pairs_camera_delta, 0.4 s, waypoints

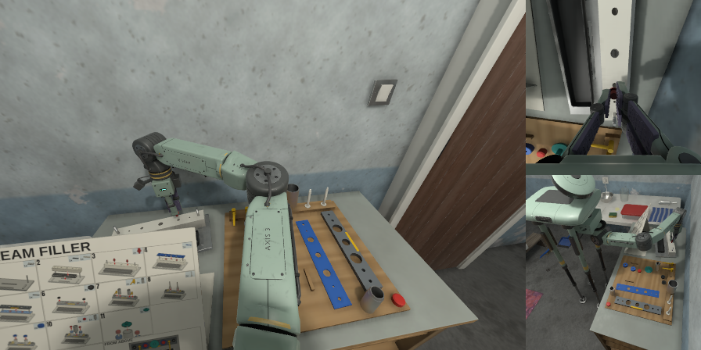R -320 124 658, 0 84 55, -31 -52 79, 9. Base. Head -9 34. Camera 1360, 0 -83 -55

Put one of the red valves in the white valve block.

position x=+0 y=+8 z=+6 rotation rx=+0.1 ry=+0.0 rz=+0.2 grip=-2 | base forward=+0 left=+0 turn_left=+0.0
